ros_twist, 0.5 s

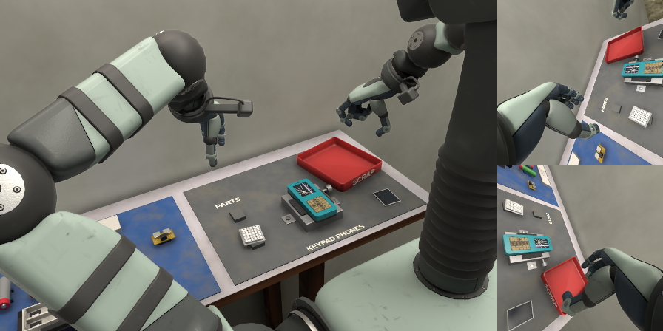R 431 -195 150, 0 0 -100, 87 50 0, 33, tips 13 5 97, 13 66 91, 5 36 63, -9 34 55. L 444 103 199, 0 0 -100, -86 51 0, 51, tips 13 -9 105, 18 -71 105, 3 -75 105, -10 -76 102. Base. Camera -126 277 569, 76 -31 -57, -43 -90 -8

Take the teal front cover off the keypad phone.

right_twist: {linear: {x: -0.009, y: -0.029, z: -0.024}, angular: {x: 0.00, y: 0.00, z: 0.62}}
right_gripper: {position: 0.025}
right_thumb: {thumb_x: 0.000, thumb_y: 0.013, thumb_z: -0.006}
right_index: {index_x: 0.001, index_y: -0.003, index_z: 0.000}
right_middle: {middle_x: 0.000, middle_y: 0.000, middle_z: 0.000}
right_ring: {ring_x: 0.000, ring_y: 0.000, ring_z: 0.000}
left_twist: {linear: {x: -0.021, y: -0.142, z: -0.071}, angular: {x: 0.00, y: -0.01, z: -0.71}}
left_gripper: {position: 0.059}
left_thumb: {thumb_x: 0.000, thumb_y: 0.004, thumb_z: 0.000}
left_index: {index_x: 0.000, index_y: -0.002, index_z: 0.000}
left_middle: {middle_x: 0.000, middle_y: 0.000, middle_z: 0.000}
left_ring: {ring_x: 0.000, ring_y: 0.000, ring_z: 0.000}
cmd_vel: {linear: {x: 0.000, y: 0.000}, angular: {z: 0.000}}
